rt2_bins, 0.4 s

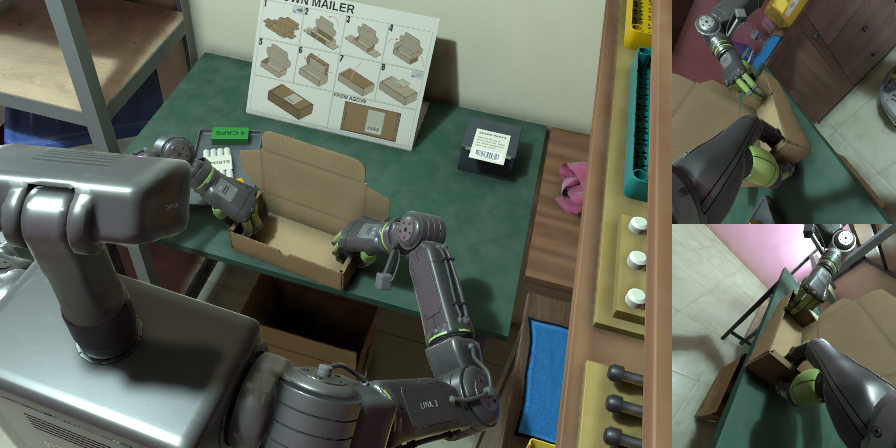R 525 -119 864, 21 9 -97, 12 99 11, 10, tips 15 43 123, 23 68 124, 7 69 124, -10 43 53, -22 42 50. L 524 125 858, 19 -7 -98, 6 100 -6, 4, tips 14 -35 124, 23 -54 124, 7 -55 125, -10 -43 56, -22 -41 51. Base. Camera -257 -344 1889, 63 22 -75, 35 -94 2

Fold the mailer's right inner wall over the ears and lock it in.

0 128 128 133 158 124 134 255 128 128 128 128 128 128 128 128 128 128 128 128 128 128 128 128 128 128 128 128 128 255 128 128 128 128 128 128 128 128 128 128 128 128 128 128 128 128 128 128
